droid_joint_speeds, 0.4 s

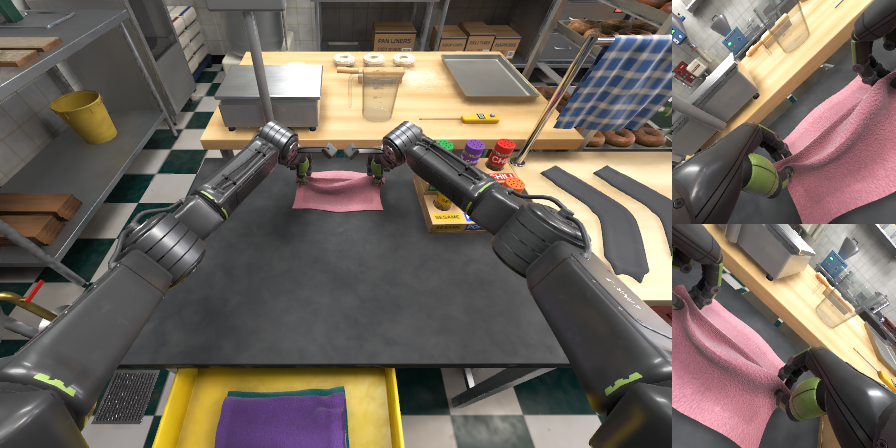R joints 68 14 -67 52 43 -56 33, 696 -109 884, 1 -1 -100, 99 11 1, 5, tips 16 42 122, 24 61 124, 6 62 124, -10 43 56, -22 42 51. L joints 64 8 -53 47 33 -59 27, 702 88 884, 2 0 -100, -99 12 -2, 6, tips 16 -41 122, 23 -63 125, 6 -62 124, -10 -43 56, -22 -42 51. Torso joints 445. Base. Head 0 50. Camera 103 0 1410, 64 0 -77, 0 -100 0

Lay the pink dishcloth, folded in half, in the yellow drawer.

[0.15, 0.10, 0.09, 0.28, 0.11, -0.36, -0.03, 1.00, 0.001, 0.003, 0.000, -0.001, -0.003, 0.002, -0.001, -0.003, 0.000, 0.000, 0.000, 0.000, 0.000, 0.000, 0.000, 0.10, 0.12, 0.06, 0.37, 0.07, -0.41, 0.02, 1.00, 0.000, 0.000, 0.000, 0.000, 0.000, 0.000, 0.001, 0.002, 0.001, 0.000, 0.000, 0.000, 0.000, 0.000, 0.000, 0.000, 0.000, 0.000, 0.000, 0.00, 0.00]
